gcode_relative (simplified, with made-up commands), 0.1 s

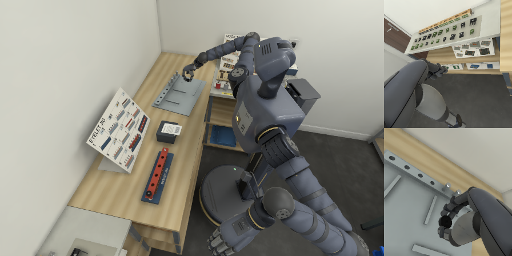R 275 -630 140, 0 -1 -100, 81 -59 0, 19, tips 16 28 124, 24 61 126, 6 63 125, -10 43 56, -22 42 51. L 327 442 316, 0 0 -100, -97 -26 0, 96, tips 15 12 123, 21 -106 124, 4 -106 125, -13 -107 122, -28 -104 102. Base. Camera 475 560 990, -13 -64 -76, -98 17 2

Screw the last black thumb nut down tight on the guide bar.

T1 G91 G1 X8.6 Y20.8 Z-0.2 A-0.1 B-0.1 C3.9 S4.2
